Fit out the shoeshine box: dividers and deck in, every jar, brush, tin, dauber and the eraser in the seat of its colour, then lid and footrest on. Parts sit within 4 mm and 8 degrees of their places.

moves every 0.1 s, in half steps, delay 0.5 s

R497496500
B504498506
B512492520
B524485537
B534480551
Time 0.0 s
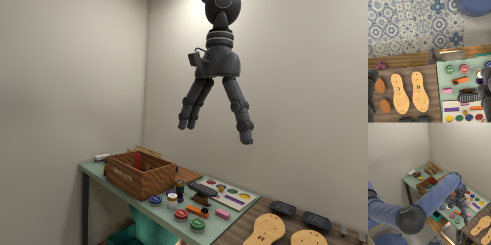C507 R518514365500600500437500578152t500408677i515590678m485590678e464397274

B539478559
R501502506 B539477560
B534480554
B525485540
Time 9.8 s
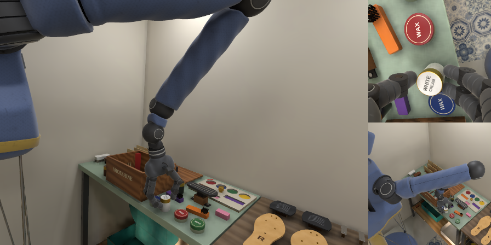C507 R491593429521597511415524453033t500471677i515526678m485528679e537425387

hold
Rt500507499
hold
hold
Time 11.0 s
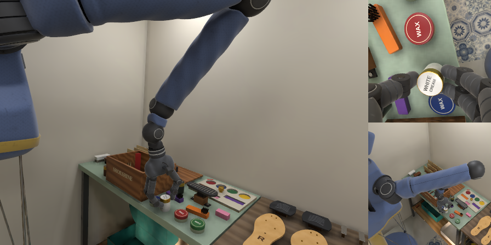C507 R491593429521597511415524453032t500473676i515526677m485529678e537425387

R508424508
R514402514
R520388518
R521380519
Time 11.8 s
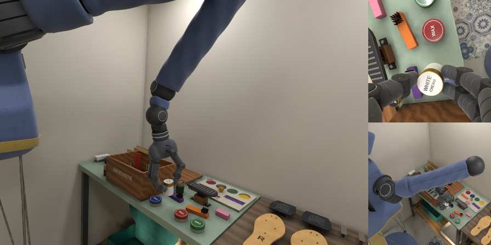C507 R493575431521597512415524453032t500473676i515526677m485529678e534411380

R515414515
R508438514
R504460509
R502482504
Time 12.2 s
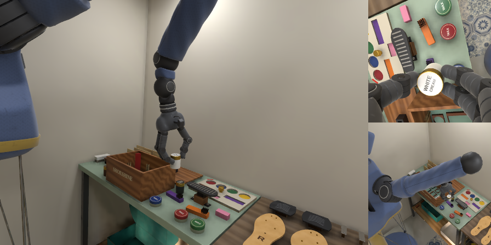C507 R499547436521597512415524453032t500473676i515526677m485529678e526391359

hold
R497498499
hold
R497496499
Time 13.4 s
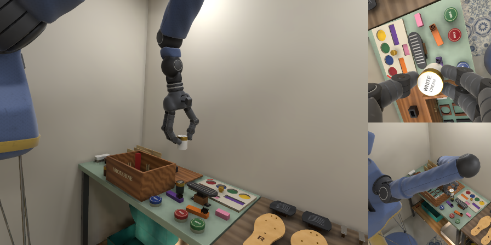C507 R503535435521597511415524453032t500473676i515526677m485529678e522385350

R529538428e498598384
R522530443
R520522453
R519522456e482544434
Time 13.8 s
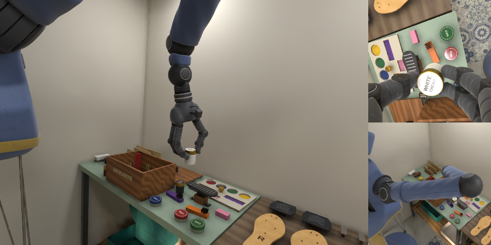C507 R512544419521597512415524453032t500473676i515526677m485529678e526398329

R518524454e477504455
R519524451e474478468
R519524451m500491498e472480464
R523528445e471484460
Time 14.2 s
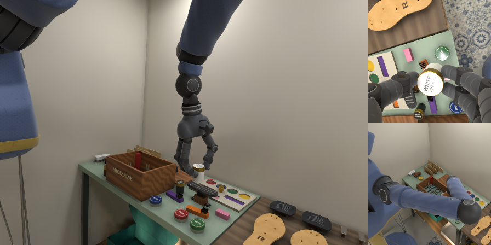C507 R518552404520597512415524453032t500473676i515526677m485529678e526417304

R530536431e468472464
R536544418e467458472
R537548411
R537550411
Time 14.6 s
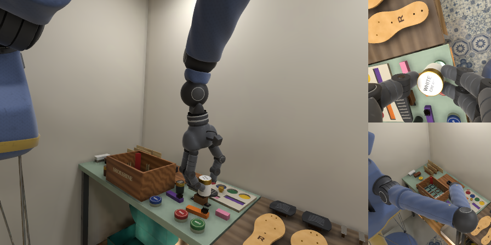C507 R523559393521597512415524453032t500473676i515526677m485529678e520419292

R534550415
R529548423
R520540444
R508530471
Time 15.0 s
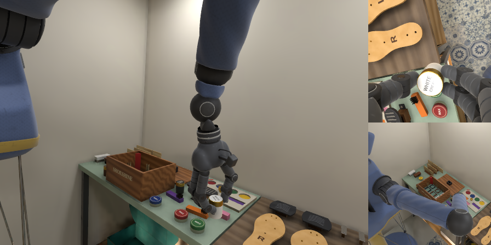C507 R531569377521597512415524453032t500473676i515526677m485529678e513412286

R492514506
R476500536499502498500
R463486563499506498500
R455478581497508499500
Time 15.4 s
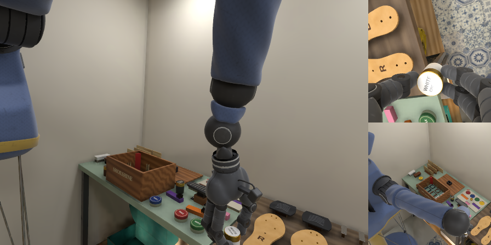C507 R537580361521597512415524453032t500473676i515526677m485529678e511410283

R454474588497512499500
R455474585498514501500
R465478566500512500500
R474484547499508498500
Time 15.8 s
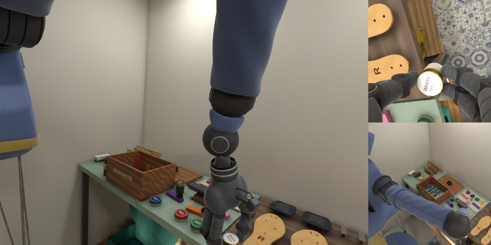C507 R535582365522597512415525454032t500473676i515526677m485529678e512414283

R478486537499506498500
R480486534499508498500
R480486534497508499500
R481488534497506499500e503644512
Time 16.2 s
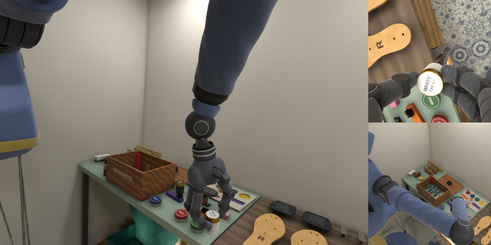C507 R526576384523597509411524462032t500473676i515526677m485529678e520438283

R485492526497504499500e507582517
R490494517499504498500i500497500m500491497e508524518
R492494512e508496508
R492494508e507482506
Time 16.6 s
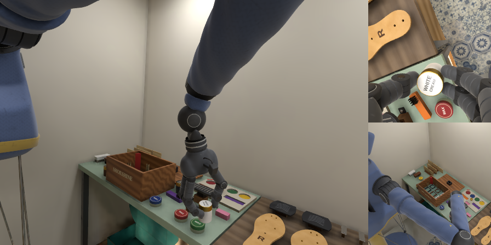C507 R522574391524597507409525466032t500473676i515526677m485529678e521464283

R492494508e507482506
R494494507500502500500e505482507
R495494504e502482506
R493494505500502500500e504480505
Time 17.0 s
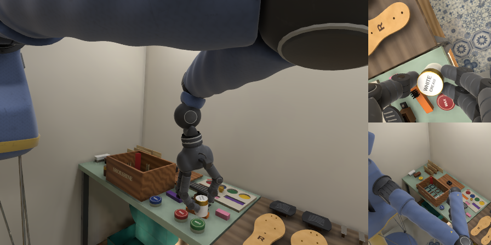C507 R520573395524597506408525469032t500473676i515526678m485529678e522476287

R492496508e505482507
R491494510500502500500e506486510
R492494508e504488505
R492494508e504484505
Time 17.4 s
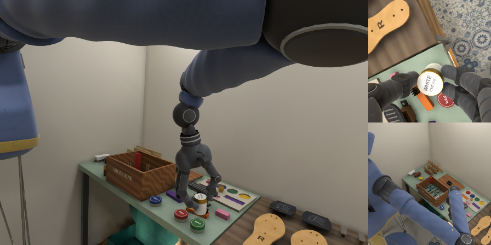C507 R519573396524597506408525469032t500473676i515526678m485528678e524475289

R493494505500502500500e503484503
R494492507e504482505
R493494505500502500500e503482507
R492494508e503488507
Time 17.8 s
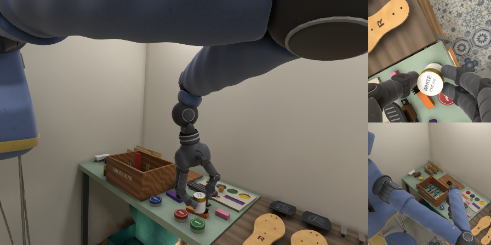C507 R519572398525597506408525470032t500473676i515526678m485528678e526473293

R490496508500502500500e505488507
R492496508e503492507
R495494509500502500500e504488505
R494494507e503486503
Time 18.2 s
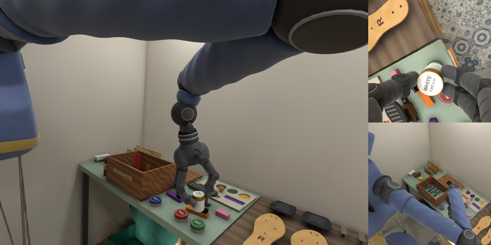C507 R518572399525597505408525471032t500473676i515526678m485528678e527471294

R494492507500502500500e502488506
R493494505e502490504
R493494505e500490506
R494494507500502500500e502490506
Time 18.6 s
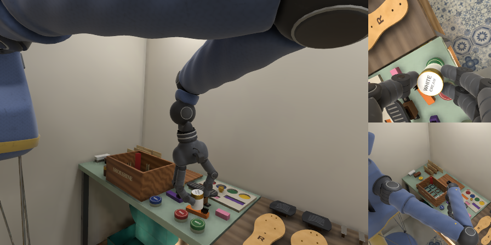C507 R517572400525597505407525472032t500473676i515526678m485528678e529469297

R492494508e502492506
R492494508e501492508
R494494507500502500500e501490508
R494494507e500494506
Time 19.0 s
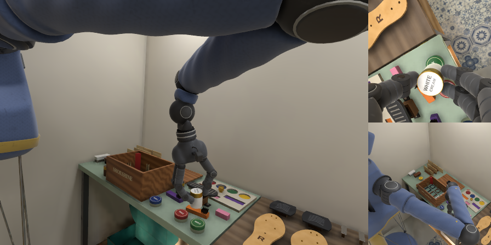C507 R516571402525597505407525473032t500473676i515526678m485528678e531466301

R493494509499502498500e506492510
R487492516499504498500e512486525
R485488526499506498500
R482486531499508498500
